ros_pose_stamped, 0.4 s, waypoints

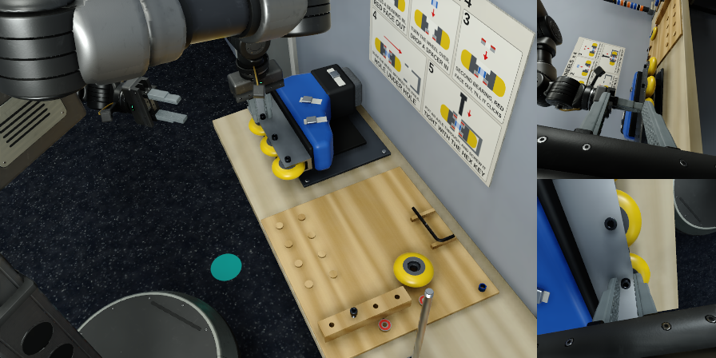R 518 -186 828, 0 0 -100, -80 60 0, 21. L 409 -39 882, 13 -99 0, 0 0 -100, 46. Camera -185 -747 1605, 52 43 -74, 51 -85 -13
right_pose: {position: {x: 0.5184, y: -0.1857, z: 0.8280}, orientation: {x: -0.447, y: 0.894, z: 0.001, w: 0.001}}
right_gripper: {position: 0.0207}
left_pose: {position: {x: 0.4091, y: -0.0393, z: 0.8818}, orientation: {x: -0.046, y: 0.706, z: -0.705, w: 0.048}}
left_gripper: {position: 0.0458}

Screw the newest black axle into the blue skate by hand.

right_pose: {position: {x: 0.5195, y: -0.1858, z: 0.8281}, orientation: {x: -0.811, y: 0.585, z: 0.001, w: 0.000}}
left_pose: {position: {x: 0.4094, y: -0.0390, z: 0.8823}, orientation: {x: -0.049, y: 0.704, z: -0.707, w: 0.044}}
